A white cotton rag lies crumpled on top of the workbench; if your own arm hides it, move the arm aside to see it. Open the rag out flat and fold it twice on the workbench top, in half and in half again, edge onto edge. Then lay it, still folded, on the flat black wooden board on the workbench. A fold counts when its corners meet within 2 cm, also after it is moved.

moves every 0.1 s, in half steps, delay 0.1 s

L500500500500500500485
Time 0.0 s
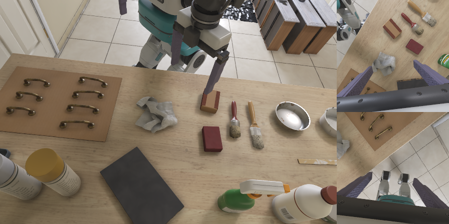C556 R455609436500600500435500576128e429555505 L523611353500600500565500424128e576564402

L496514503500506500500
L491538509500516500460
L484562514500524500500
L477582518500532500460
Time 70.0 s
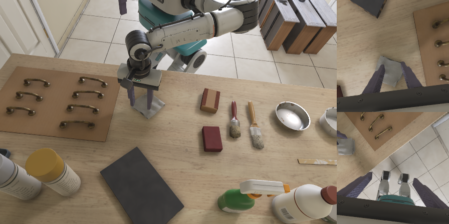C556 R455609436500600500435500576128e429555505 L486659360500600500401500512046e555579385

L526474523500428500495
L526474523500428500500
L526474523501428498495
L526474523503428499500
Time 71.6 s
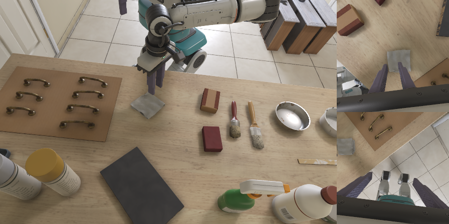C556 R455609436500600500435500576128e429555505 L498647370500600499443499418033e570575391

L502514505500444500500
L503518506500432500505
L504520509500426500500
L504520509500424500500
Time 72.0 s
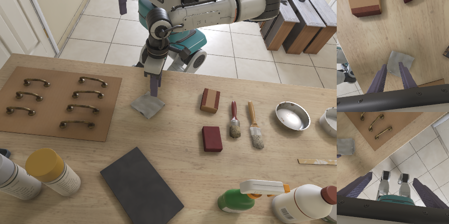C556 R455609436500600500435500576128e429555505 L499651371500600499484499401038e570574392

L503518508500424500500
L503520508502426501503
L503520508502426501500
L503520508500426500500
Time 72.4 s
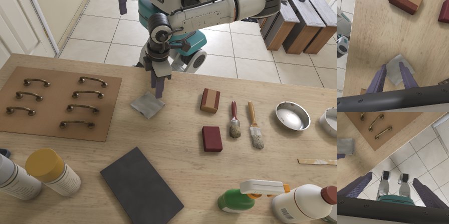C556 R455609436500600500435500576128e429555505 L499655373500600500541500409041e570572393

L503524508500436500500
L503530506500450500500
L503538504500472500500
L501544503
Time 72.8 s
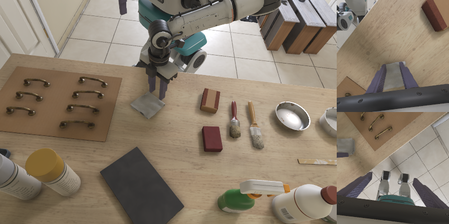C556 R455609436500600500435500576128e429555505 L500661375500600500575500434041e569570394

L500538500
L500526500
L500514500
hold
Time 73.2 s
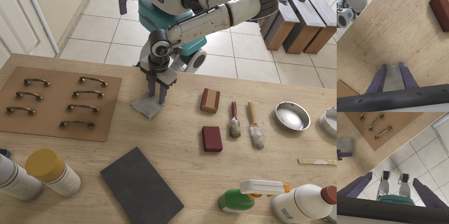C556 R455609436500600500435500576128e429555505 L500668375500600500576500435041e567572392

hold
L501508503500514500500
L501508507500532500500
L502508513501548498500
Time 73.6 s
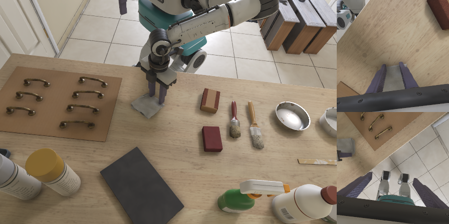C556 R455609436500600500435500576128e429555505 L500668375500600499571500430041e568572392

L503508515501558498500
L503508515503564499500
L505508516503566499500
L505508516501566498500
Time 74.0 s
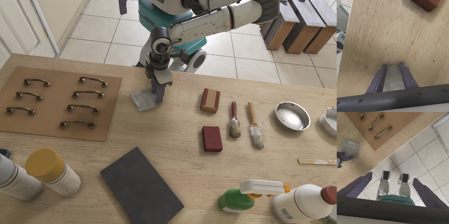C556 R455609436500600500435500576128e429555505 L500668377499600499535500406041e570575391

L504506518501564498500
L504508518502564496500
L505508516501566498500
L505508516501566498500
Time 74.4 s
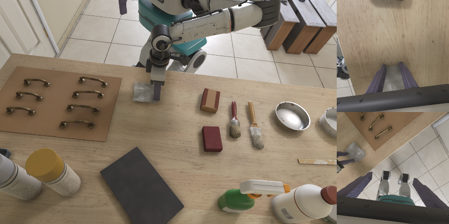C556 R455609436500600500435500576128e429555505 L500668381499600499488499401041e572578391

L505508516501566498500
L505508516501566498500
L505508516499566497500
L505508516499566497500
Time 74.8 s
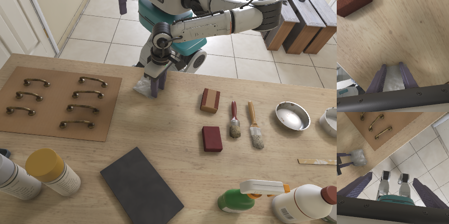C556 R455609436500600500435500576128e429555505 L501668384499600500443499418041e573580390

L505508516501564498500
L506508514501564498500
L506508514501566498500
L505508516501566498500
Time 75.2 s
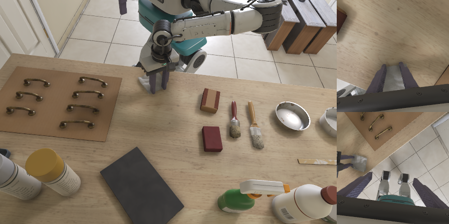C556 R455609436500600500435500576128e429555505 L501668387499600500411499454041e574582390

L505508516501564498500
L506508519501560498500
L505508525501552498500
L506506548503532499500
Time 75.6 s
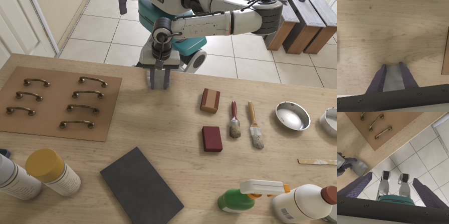C556 R455609436500600500435500576128e429555505 L501668390499600500400499498041e575583390

L507506569504512500500
L507506578505502498500
L507506578505500498500
L507506569505500498500
